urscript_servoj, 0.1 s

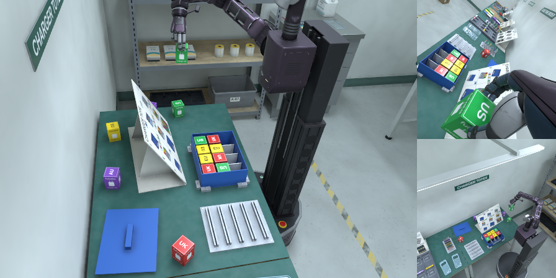R joints 126 55 -111 96 137 -69 -46, 461 -163 392, 1 3 -100, 17 99 3, 46, tips 13 9 105, 20 67 105, 5 68 105, -9 36 47, -18 35 43. Torso joints 703. Base. Camera 650 1152 998, -19 -74 -65, -98 20 6
servoj([2.2057, 0.9657, -1.9382, 1.6691, 2.3988, -1.2080, -0.7957])
rq_move(110)
set_thumb([0.013, 0.009, 0.105])
set_index([0.020, 0.067, 0.105])
set_middle([0.005, 0.068, 0.105])
set_ring([-0.009, 0.036, 0.047])
set_little([-0.018, 0.035, 0.043])
set_torso([0.703])
set_base([0.000, 0.000, 0.0000])

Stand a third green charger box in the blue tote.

servoj([2.2042, 0.9629, -1.9373, 1.6824, 2.3947, -1.1962, -0.7839])
rq_move(157)
set_thumb([0.014, 0.035, 0.100])
set_index([0.019, 0.055, 0.103])
set_middle([0.005, 0.056, 0.102])
set_ring([-0.009, 0.036, 0.046])
set_base([0.000, 0.000, 0.0002])
